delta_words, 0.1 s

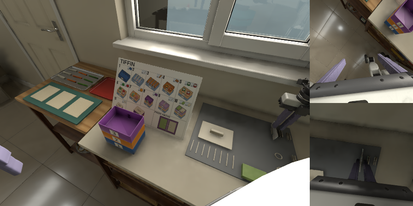R 580 527 391, 0 100 1, 90 0 -44, 16. L -348 290 83, 0 100 0, 91 0 41, 128. Base. Head -24 44. Camera 585, 0 70 72, 100 0 0

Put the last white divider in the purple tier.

R down 16 tipaway 0 L right 0 B500500500 E501500
